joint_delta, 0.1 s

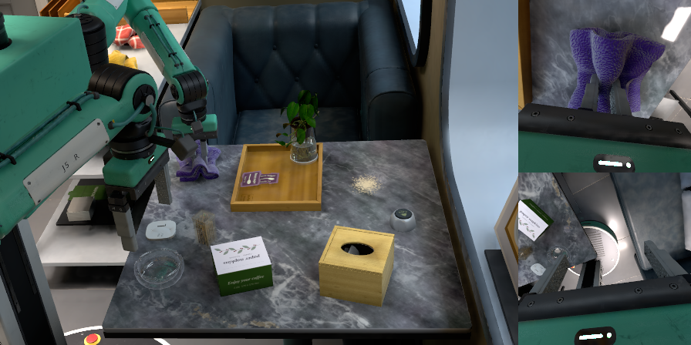R joints 104 54 -82 123 108 -101 72, 447 -224 1091, 0 0 -100, 0 -100 0, 110. L joints 84 108 -126 141 56 -63 -30, 222 434 774, 0 -1 -100, -94 -33 0, 16. Torso joints 598. Camera 908 -956 1683, -30 79 -53, 95 31 -8

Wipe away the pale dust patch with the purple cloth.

R500499500499500500500500 L499496496495501504500492
